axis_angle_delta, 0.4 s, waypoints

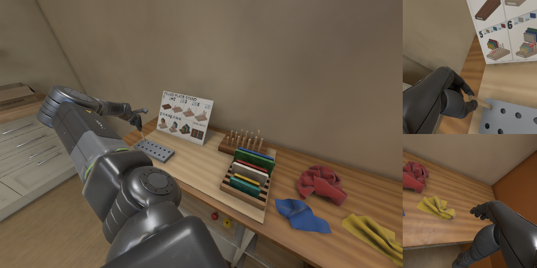R 501 -189 313, 0 0 -100, 100 0 0, 96, tips 15 -12 123, 21 106 124, 4 106 125, -13 107 122, -28 104 102. L 60 885 141, 2 5 -100, -35 -94 -6, 0, tips 15 -37 124, 16 -58 125, 7 -43 72, -10 -40 63, -21 -39 57. Base. Head 60 36. Camera 43 78 613, 40 70 -59, 86 -51 -2

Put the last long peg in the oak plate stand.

right position: 0.0 0.0 0.0
left position: 1.1 -0.9 5.3; rotation: -0.08 -0.22 -0.97 0.5; thumb: 0.1 -1.4 -0.5; index: 0.2 1.4 -0.5; middle: 0.0 0.0 -0.5; ring: 0.0 0.0 -0.5; little: 0.1 -0.1 -0.3
base: 0.0 0.0 0.0
